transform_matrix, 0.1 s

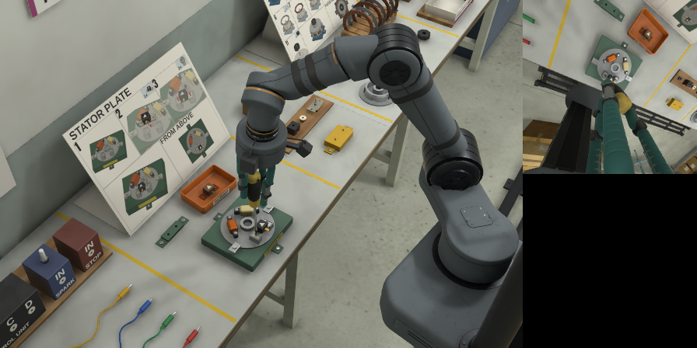R 501 135 205, 9 -1 -100, 98 -18 9, 38. Base. Camera -126 826 1274, 45 -51 -73, -74 -67 1
matrix: 0.185 0.979 0.086 0.501 0.983 -0.185 -0.012 0.135 0.004 0.087 -0.996 0.205; gripper: 0.038
base: 0.000 0.000 0.000

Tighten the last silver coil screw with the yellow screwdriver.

matrix: 0.622 0.781 0.063 0.503 0.783 -0.621 -0.036 0.135 0.011 0.072 -0.997 0.204; gripper: 0.022
